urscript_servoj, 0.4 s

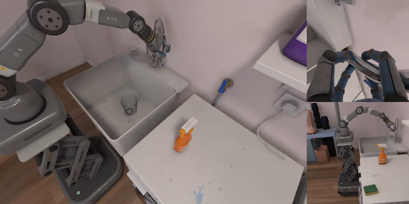R joints 15 50 63 -1 26 45, 647 -164 545, 64 -18 -75, 33 -81 48, 24, tips 0 -22 123, 19 0 122, 0 16 121, -18 0 122. Torso joints 318. Camera 141 -583 968, 44 42 -79, 71 -70 3
servoj([0.2553, 0.8706, 1.0936, -0.0164, 0.4481, 0.7939])
rq_move(206)
set_thumb([0.000, -0.022, 0.123])
set_index([0.019, 0.000, 0.122])
set_middle([0.000, 0.016, 0.121])
set_ring([-0.018, 0.000, 0.122])
set_torso([0.318])

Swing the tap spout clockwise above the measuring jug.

servoj([0.2159, 0.6764, 1.4397, 0.0007, 0.3135, 0.7739])
rq_move(238)
set_thumb([0.000, -0.011, 0.119])
set_index([0.007, 0.000, 0.117])
set_middle([0.000, 0.007, 0.117])
set_ring([-0.006, 0.000, 0.116])
